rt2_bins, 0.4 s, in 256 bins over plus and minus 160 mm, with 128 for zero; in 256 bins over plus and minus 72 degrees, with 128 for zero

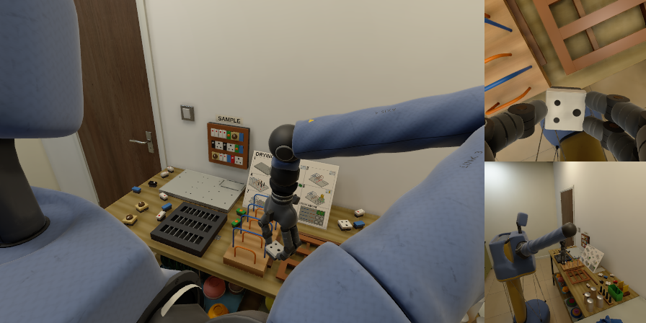R 515 -170 177, -1 -1 -100, -48 -88 1, 40, tips 0 -31 176, 15 31 178, -15 31 178. Base. Camera -19 -268 738, 82 34 -45, 39 -92 2

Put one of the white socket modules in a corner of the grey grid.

0 129 200 145 128 128 158 214 128 128 128 128 128 128 128 128 128 128 128 128
